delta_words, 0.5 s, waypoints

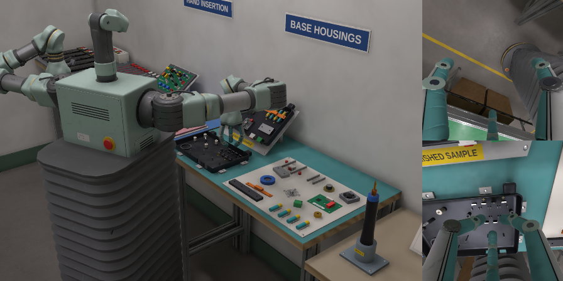R 65 859 1759, 0 100 0, 2 0 -100, 30, tips 0 -23 147, 19 11 147, -20 12 147. L -608 670 1815, 0 100 0, 100 0 9, 142, tips 0 82 147, 71 -41 147, -71 -41 147. Base. Camera 1711, -1 44 90, 100 2 0

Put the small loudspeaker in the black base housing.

R right 157 near 122 cw 10 open 1t500500500i500500500m500500500 L right 0 B500500500
